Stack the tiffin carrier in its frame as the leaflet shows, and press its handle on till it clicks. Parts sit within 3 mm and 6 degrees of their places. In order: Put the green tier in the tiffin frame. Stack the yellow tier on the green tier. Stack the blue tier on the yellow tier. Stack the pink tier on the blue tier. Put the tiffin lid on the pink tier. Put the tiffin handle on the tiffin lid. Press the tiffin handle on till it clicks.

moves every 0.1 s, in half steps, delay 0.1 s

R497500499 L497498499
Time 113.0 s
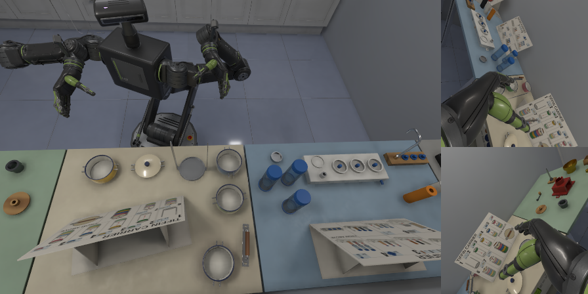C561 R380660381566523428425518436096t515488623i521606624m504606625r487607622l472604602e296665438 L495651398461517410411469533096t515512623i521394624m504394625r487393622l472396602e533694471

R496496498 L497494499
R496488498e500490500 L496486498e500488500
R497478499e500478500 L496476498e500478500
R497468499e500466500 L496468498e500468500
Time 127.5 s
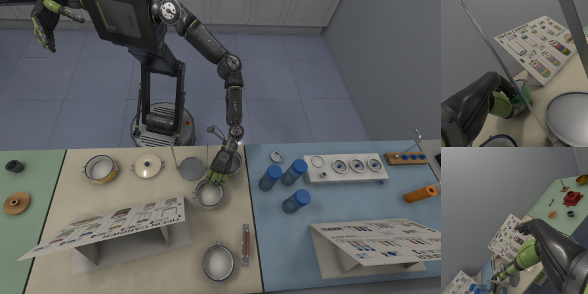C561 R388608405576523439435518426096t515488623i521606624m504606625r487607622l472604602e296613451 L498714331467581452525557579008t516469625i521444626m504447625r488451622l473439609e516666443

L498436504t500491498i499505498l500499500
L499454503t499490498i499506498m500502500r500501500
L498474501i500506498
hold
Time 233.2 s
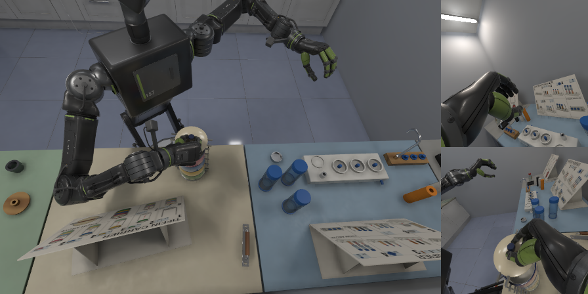C561 R482658347505562579600502492009t516528625i515560626m507544566r490542559l479540554e393673305 L590631396542561433453578542029t515476624i521431625m504432625r488430622l472429609e530630509

hold
R491500501501494497500
R487506502501490494500
R488520504499490496500
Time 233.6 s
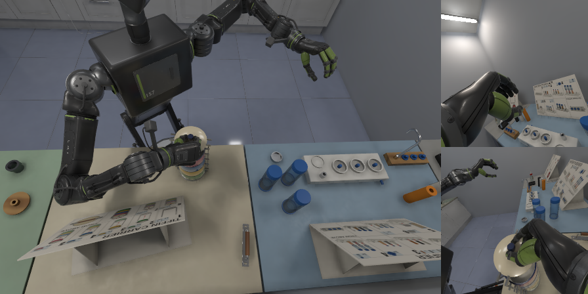C561 R481658348504561579600501494009t516528625i515560626m507544566r490542559l479540554e393673306 L590631396542561433453578542029t515476624i521431625m504432625r488430622l472429609e530630509

R492532503501494497500
R494530502
R496518501t500508498
R496506501
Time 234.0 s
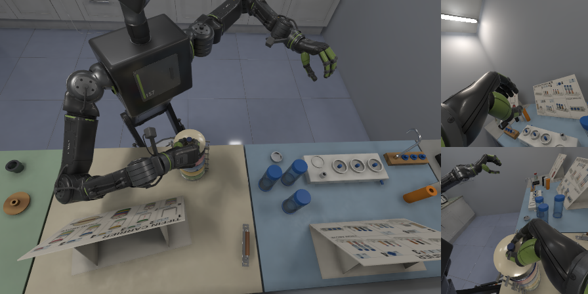C561 R480664348502561579600499498009t516528625i515560626m507544566r490542559l479540554e391677308 L590631396542561433453578542029t515476624i521431625m504432625r488430622l472429609e530630508

hold
R497498499499500498500
hold
hold
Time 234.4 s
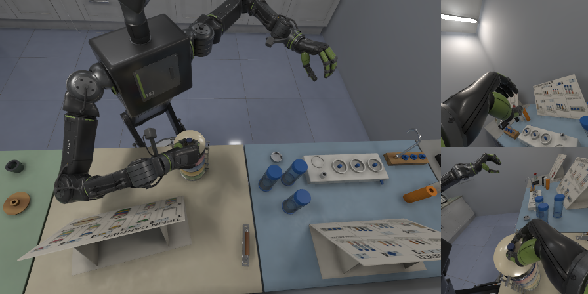C561 R480664348503561579600498498009t516529625i515560626m507544566r490542559l479540554e390677308 L590631396542561433453578542029t515476624i521431625m504432625r488430622l472429609e530630509

R498498501
R499500503498500501500
R499504503
R498508501
R497512499
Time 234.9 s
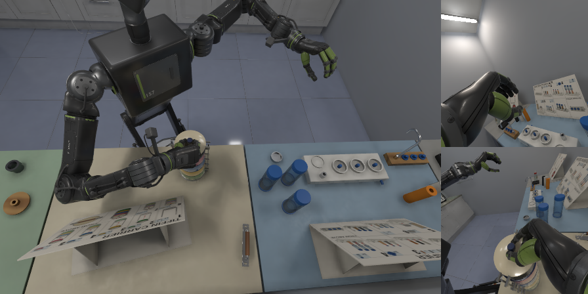C561 R481665348502562578600499498009t516529625i515560626m507544566r490542559l479540554e391677308 L590631396542561433453578542029t515476624i521431625m504432625r488430622l472429609e530630509

R496512501
R496510501
R496506501
hold
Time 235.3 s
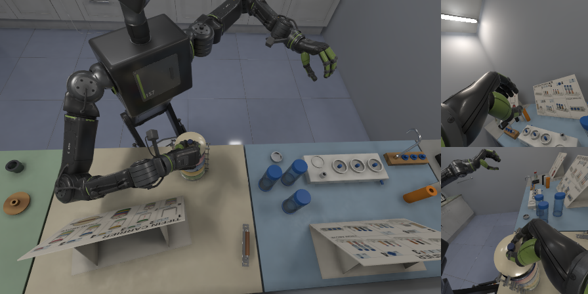C561 R481668348502562578600499498009t516529625i515560626m507544566r490542559l479540554e390678309 L590631396542561433453578542029t515476624i521431625m504432625r488430622l472429609e530630509

hold
R497498499
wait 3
R496504501
R496510501503502501500
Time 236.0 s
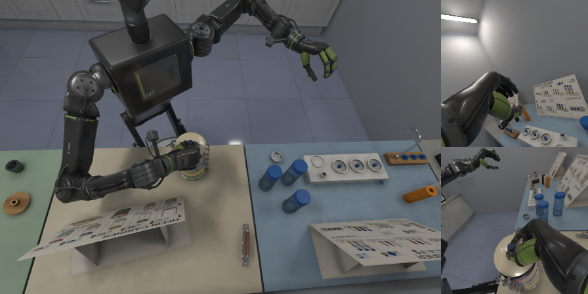C561 R481668348502562578600499498009t516529625i515560626m507544566r490542559l479540554e390679309 L590631396542561433453578542029t515476624i521431625m504432625r488430622l472429609e530630509

R494514499
R496514498
R497512499
R498510501
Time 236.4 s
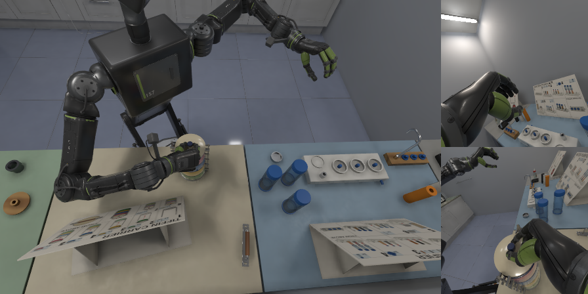C561 R481671348503561579600499497009t516529625i515560626m507544566r490542559l479540554e388680310 L590631396542561433453578542029t515476624i521431625m504432625r488430622l472429609e530630509

R496508501
R497504499
R497502499
hold
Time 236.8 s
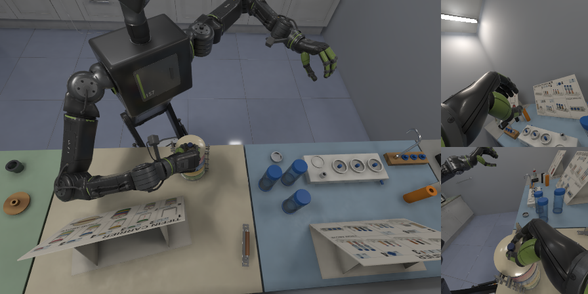C561 R481673348503561579600499497009t516528625i516560626m507544566r490542559l479540554e388681311 L590631396542561433453578542029t515476624i521431625m504432625r488430622l472429609e530630508

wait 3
Rt500504499i500497499
Rt499500500i500500501
Rt500498500i500502500
Rt500496500i499504500
Rt500490500i499513499m500500502r500500502l500500501
Rt499490500i499516499m500500505r500499504l500499502
Rt499497500i499515499r500499505
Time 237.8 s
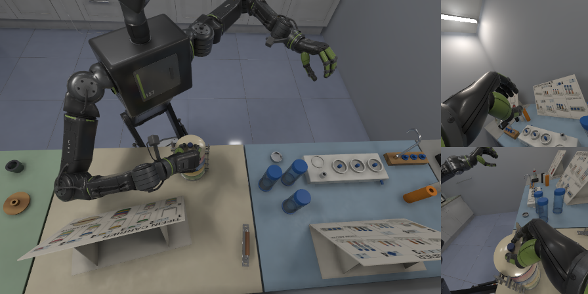C561 R481673348503561579600499497019t516521625i515567626m507544567r490541560l479540554e388681311 L590631396542561433453578542029t515476624i521431625m504432625r488430622l472429609e530630509

Ri499510499m499500505r500499504l500500502
Rt500503499i500505499l500500502
Rt499504499m500500503r500500502l500500504
Rt500510498i501492500m501500500r499500500l500499502
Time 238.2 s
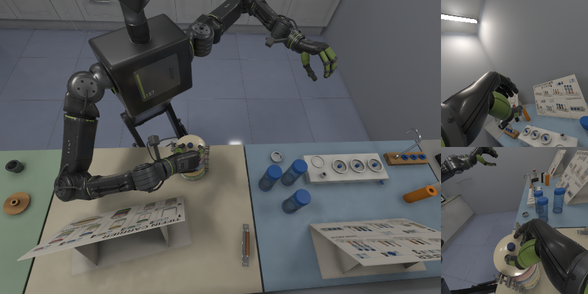C561 R481673348503561579600499497027t516520625i515579624m506544573r491540565l479540557e388681311 L590631396542561433453578542029t515476624i521431625m504432625r488430622l472429609e530630508

Rt500515497i501485499m500500497r500500497l500500498
Rt501517496i502483498r500500497l501500497
Rt500514496i501488498m500500497r500500497
R497492499t498488502i499507502m500500502r500500502l500500502
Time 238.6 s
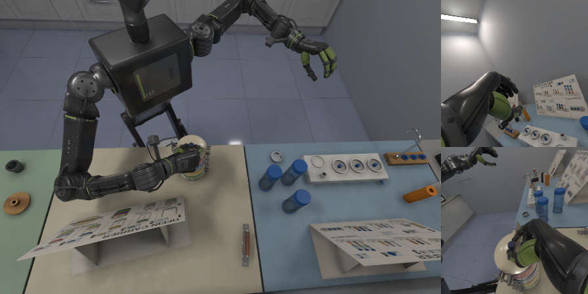C561 R481673348503561579600499497007t517533622i516565623m506544571r490540563l479539556e388681311 L589631396542561433453578542029t515476624i521431625m504432625r488430622l472429609e530630508

R498482501t497484503i498509503r500500502
R498468501t498483502i499509502
R497456499t500495500i500502500m500500502r500500502l500500502
R497454499t501502500
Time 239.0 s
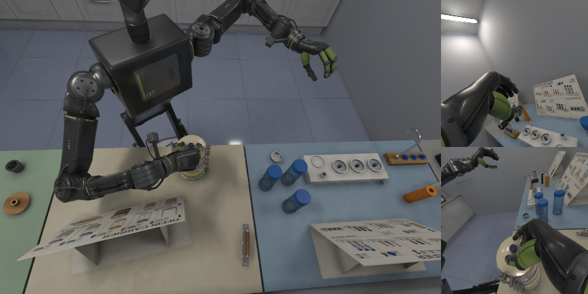C561 R481669348503561579600499497027t514517625i515574626m506543573r490540565l478539558e389680310 L590631396542561433453578542029t515476624i521431625m504432625r488430622l472429609e530630509

R497462499
R497474499i500499500
hold
hold
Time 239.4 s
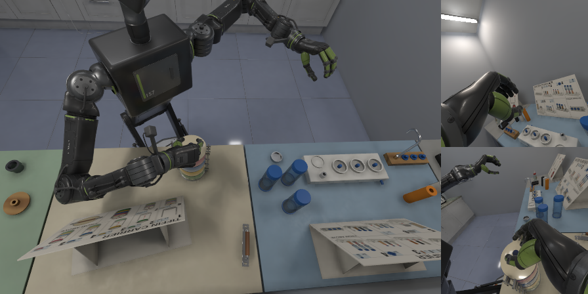C561 R481662348503561579600499497023t515520625i515573625m506543574r490540566l478539560e391676307 L590631396542561433453578542029t515476624i521431625m504432625r488430622l472429609e530630509

hold
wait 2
R496510501
R496524501
R493540500
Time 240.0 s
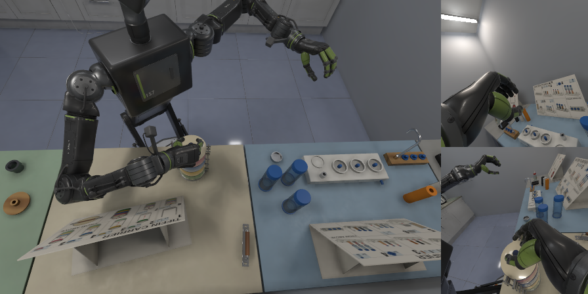C561 R481663348503561579600499497023t515521625i515573625m506543574r490540566l478539560e391677308 L590631396542561433453578542029t515476624i521431625m504432625r488430622l472429609e530630509

R491546501
R491536501
R491520501
R490508500
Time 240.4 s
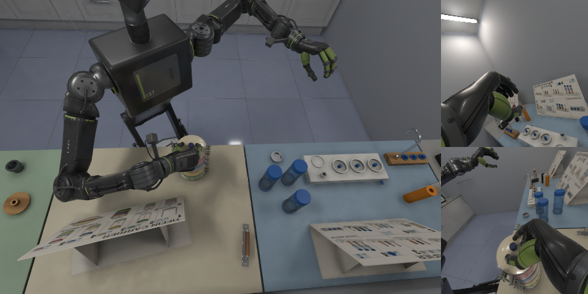C561 R480672348503561579600499497023t515521625i515573625m506543574r490540566l478539560e387680310 L589631396542561433453578542029t515476624i521431625m504432625r488430622l472429609e530630508

R490502500
R491498501
hold
R496498501
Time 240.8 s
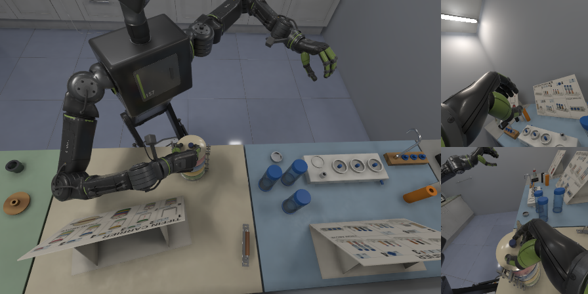C561 R478673348503561579600499497023t515521625i515573625m506543574r490540566l478539560e385681311 L590631396542561433453578542029t515476624i521431625m504432625r488430622l472429609e530630508

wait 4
R494498499
hold
hold
R496498501
R498494501
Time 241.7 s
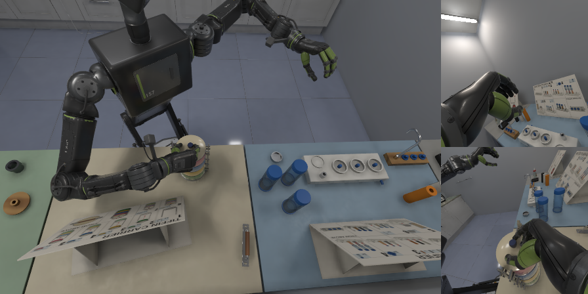C561 R478673348503561579600499497023t515521625i515573625m506543574r490540566l478539560e385680311 L590631396542561433453578542029t515476624i521431625m504432625r488430622l472429609e530630509

R503488501
R504470499
R504452499
R503452498
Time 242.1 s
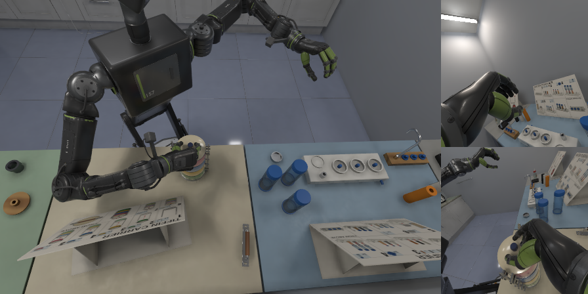C561 R479669348503561579600499497023t515521625i515573625m506543574r490540566l478539560e387679310 L589631396542561433453578542029t515476624i521431625m504432625r488430622l472429609e530630509

R502462499
R498478501
hold
hold
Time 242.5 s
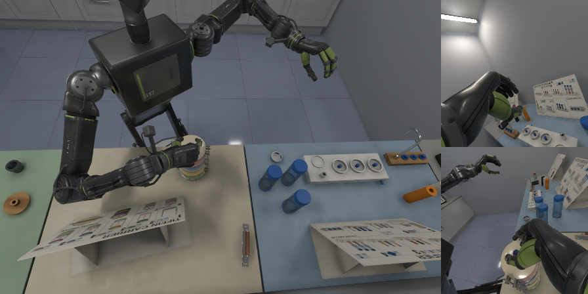C561 R480662348503561579600499497023t515521625i515573625m506543574r490540566l478539560e390676307 L590631396542561433453578542029t515476624i521431625m504432625r488430622l472429609e530630508

hold
R497498499
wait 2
R501496494498500497500t500496500i500504500
R507494485493502493500
R517498469484506487500
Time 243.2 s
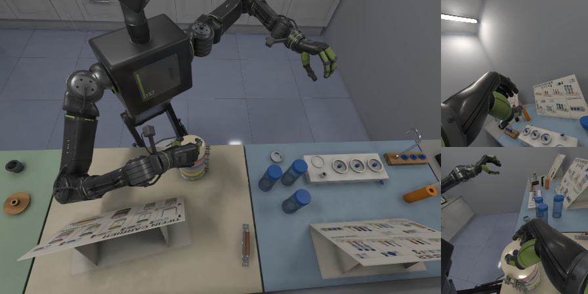C561 R480662348503562579600499497024t515520625i515574625m506543574r490540566l478539560e391676307 L590631396542561433453578542029t515476624i521431625m504432625r488430622l472429609e530630508

R524506454477508482500
R530512448472508480500
R530514448469508480500
R532516448468508481500
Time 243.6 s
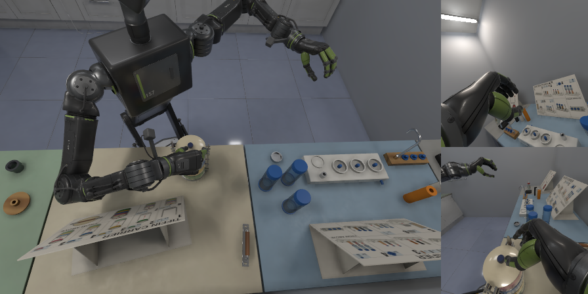C561 R486664339514572568599487493028t515517625i515577625m506543574r490540566l478539560e392676307 L590631396542561433453578542029t515476624i521431625m504432625r488430622l472429609e530630509

R532520448467510484500
R532520448464510486500
R531520450465510488500
R531520450464510491500
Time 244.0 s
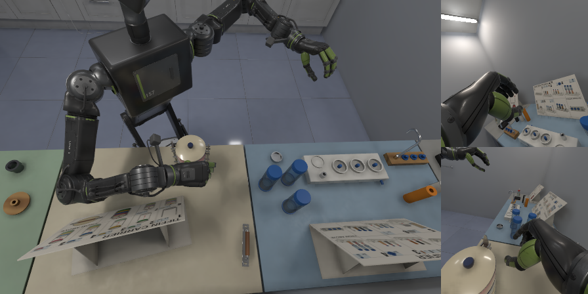C561 R494668327528584547596473492028t515517625i515577625m506543574r490540566l478539560e393676307 L590631396542561433453578542029t515476624i521431625m504432625r488430622l472429609e530630509

R534522450463510492500
R534524450462508495500
R534524450463508496500
R533524453463510499500
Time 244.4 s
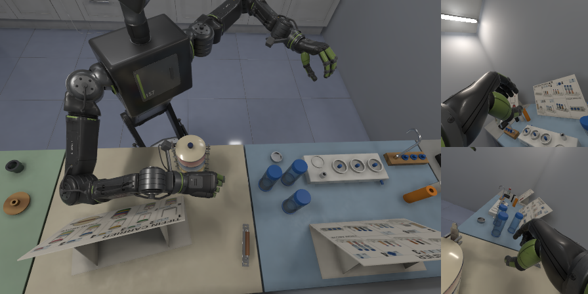C561 R502674315535591522594465494028t515517625i515577625m506543574r490540566l478539560e396675306 L590631396542561433453578542029t515476624i521431625m504432625r488430622l472429609e530630509

R533526456464510501500
R534528454463510503500
R536530453462508505500
R534532454463508506500
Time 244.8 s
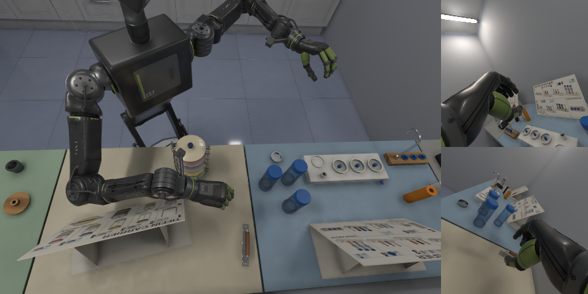C561 R511680303535594494594465497028t515517625i515577625m506543574r490540566l478539560e402675306 L590631396542561433453578542029t515476624i521431625m504432625r488430622l472429609e530630509

R535532456465510509500
R536532458465510512500
R536534458466508514500
R538538457467508516500
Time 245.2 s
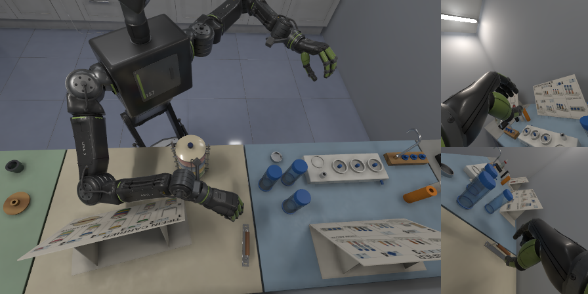C561 R519687292527591468596471499028t515517625i515577625m506543574r490540566l478539560e411675307 L590631396542561433453578542029t515476624i521431625m504432625r488430622l472429609e530630509

R538540457465510517500
R538540459466510518500
R537540462470510520500
R535540463472508522500
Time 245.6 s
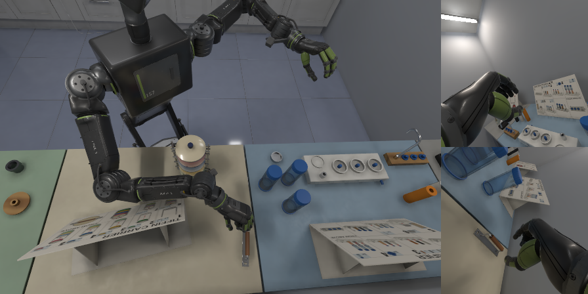C561 R527695282513583445599483498028t515517625i515577625m506543574r490540566l478539560e422674310 L590631396542561433453578542029t515476624i521431625m504432625r488430622l472429609e530630509

R534538464476508521500
R525528476483506517500
R514516485488504511500
R504508492
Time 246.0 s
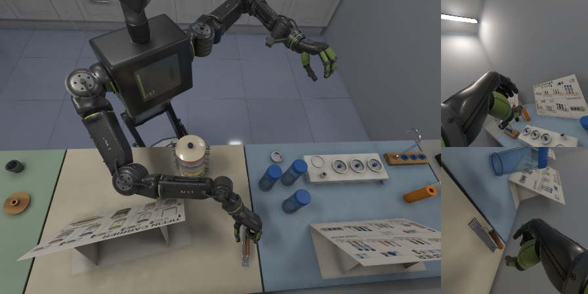C561 R534703274497573431600498494028t515517625i515577625m506543574r490540566l478539560e436671315 L590631396542561433453578542029t515476624i521431625m504432625r488430622l472429609e530630509

hold
hold
hold
hold
